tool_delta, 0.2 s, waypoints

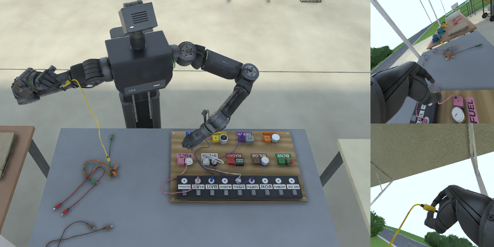R -367 766 729, 89 16 -42, 5 -96 -27, 3, tips 15 28 90, 15 48 92, 5 38 53, -8 36 47, -18 35 43. L 44 1245 828, -23 97 8, 83 15 53, 15, tips 13 -20 105, 13 -59 105, 6 -37 62, -8 -34 56, -17 -33 50. Base. Camera 1436, 2 79 61, 100 -3 0

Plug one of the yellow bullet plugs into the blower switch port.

R500500500500500500498t501506498i501493497m500500501r500499500l500500501 L500500500500500500499t500500500i500500500m500500500r500500500l500500500
